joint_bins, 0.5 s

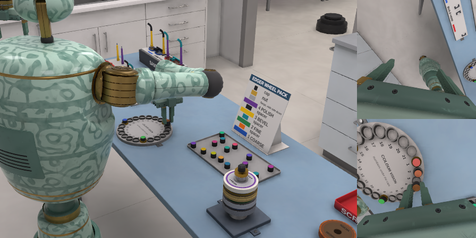R joints 81 38 -93 97 107 -95 37, 472 -180 58, 0 0 -100, 78 -62 0, 19. L joints 156 74 -134 95 153 -131 77, 394 483 336, 0 0 -100, 23 -97 0, 110. Torso joints 387. Base. Camera -941 -879 911, 80 37 -47, 42 -91 0

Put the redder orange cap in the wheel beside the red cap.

119 126 127 122 118 136 123 1 128 128 128 128 128 128 128 255 128 128 128 128
